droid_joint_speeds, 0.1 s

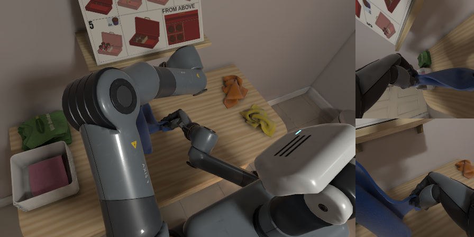R joints 1 19 -43 124 -24 -69 110, 522 -39 987, 49 59 -65, 75 -66 -4, 0, tips 16 36 124, 24 50 125, 6 52 127, -13 48 121. L joints 130 30 -115 101 102 -92 96, 538 54 1142, -26 46 -85, -88 -47 1, 0, tips 16 -45 123, 24 -55 126, 6 -52 126, -13 -47 121. Torso joints 708. Base. Camera 66 227 1757, 48 -34 -81, -46 -88 10

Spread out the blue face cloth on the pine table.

[0.23, 0.18, 0.11, 0.23, 0.65, -0.35, -0.61, 1.00, 0.000, 0.000, 0.000, 0.000, 0.000, 0.000, 0.000, 0.000, 0.000, 0.000, 0.000, 0.000, 0.07, 0.42, -0.07, 0.54, -0.28, 0.36, 0.18, 1.00, 0.000, 0.000, 0.000, 0.000, 0.000, 0.000, 0.000, 0.000, 0.000, 0.000, 0.000, 0.000, 0.000, 0.000, 0.000, 0.00]
